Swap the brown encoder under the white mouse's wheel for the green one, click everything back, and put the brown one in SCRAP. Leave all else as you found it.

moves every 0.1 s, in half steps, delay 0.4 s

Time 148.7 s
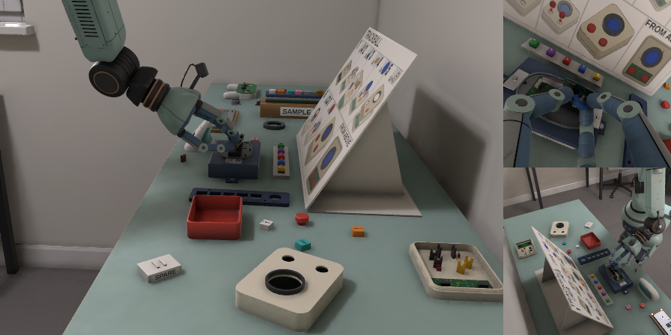C520 R491577493586552503499506400017t500471646i508504647m490505646e422470450

Ri503502500m497502501
hold
Ri503502500
Rm499501500
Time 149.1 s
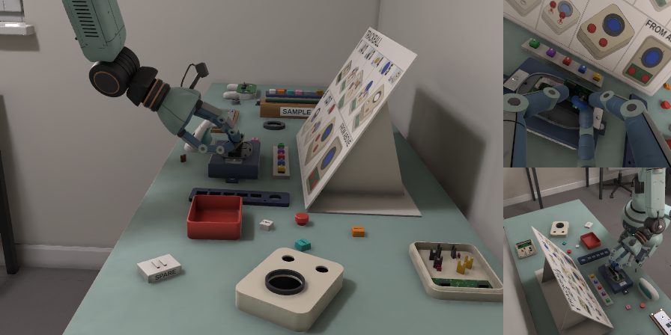C520 R491577494586552503499506400025t500465646i511506646m487506646e422470450

hold
R500498500t500504500i496498500m504498500
R490492501i496498500m504498500
R482486500498500502500t500504500i496498500
R480484503496498513500t500504500i496498500m504498500
R483486506495496523500t500504500i496498500m504498500
R489488509498496516500t500504500i496498500m504498500
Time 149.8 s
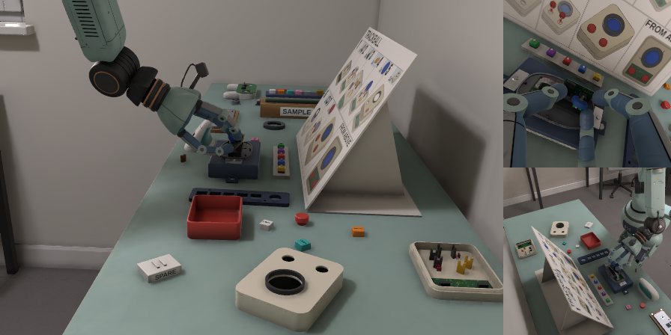C520 R491576494586552503499506400027t500466646i513507647m486507646e421470449

R495494511t500504500i495497500m504498500
R501502508500500502500t500504500i495497500m504498500
R505504505t500504500m504498500
R506504501t500504500
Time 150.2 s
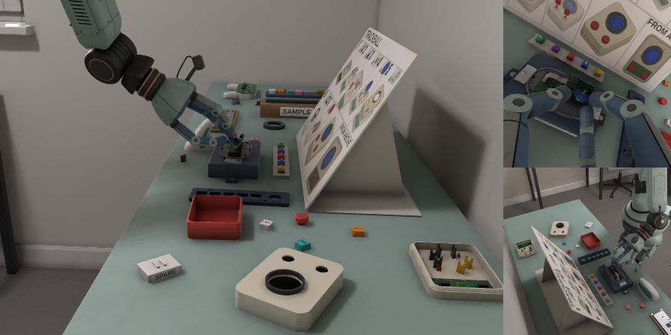C520 R487573494580560503501504400017t500471646i509505647m491505647e418466445

R508506499t500504500
R508506499t500504501
R506504501t500505500
R508506501t500505500
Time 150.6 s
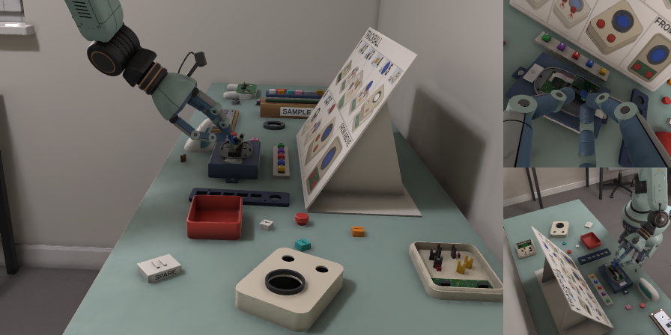C520 R487573496579561503501504400010t500475646i506503648m493503648e418466445

R510508501t500506500
Rt500505500i498500499m502500499
Rt500505500
Rt500506500m501500499
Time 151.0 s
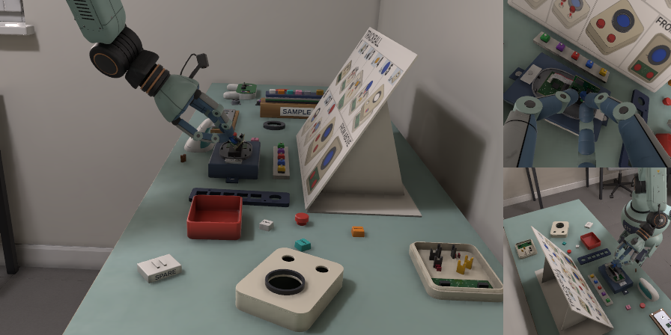C520 R488574496579561503501504400005t500481647i506502648m494502647e419467446

Rt500505500i499501499
Rt500497500i509506500m492506500
R502502502t500484500i521514499m480513499
R496496502t500472499i535521497m466521497
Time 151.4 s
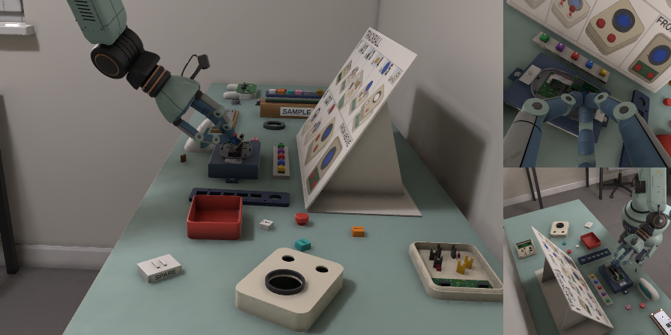C520 R489574496579561503501504400001t500487647i506502647m493502647e419467446

R480482505t500474500i529517499m472517499
R469472508504504499500i516509500m484509500
R474474513524530497500i503502501m496502501
R484480518544558496500i498499501m502499501
